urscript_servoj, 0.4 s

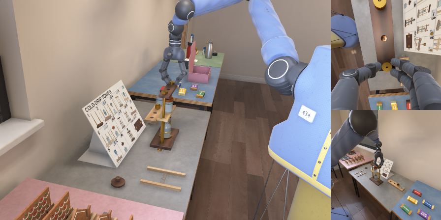R joints 31 131 -34 127 -71 29 160, 340 -688 307, -1 0 -100, 63 -78 -1, 22, tips 0 -23 176, 15 22 177, -15 22 177. Torso joints 555. Base. Camera 1035 493 744, -45 -80 -40, -88 47 6
servoj([0.5333, 2.2949, -0.5972, 2.2082, -1.2357, 0.5142, 2.7891])
rq_move(218)
set_thumb([0.000, -0.023, 0.176])
set_index([0.015, 0.022, 0.177])
set_middle([-0.015, 0.022, 0.177])
set_torso([0.555])
set_base([0.000, 0.000, 0.0000])

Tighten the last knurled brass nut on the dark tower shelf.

servoj([0.5256, 2.3037, -0.5982, 2.2085, -1.2256, 0.5187, 2.5867])
rq_move(212)
set_thumb([0.000, -0.025, 0.176])
set_index([0.015, 0.024, 0.177])
set_middle([-0.015, 0.024, 0.177])
set_base([0.000, 0.000, -0.0005])
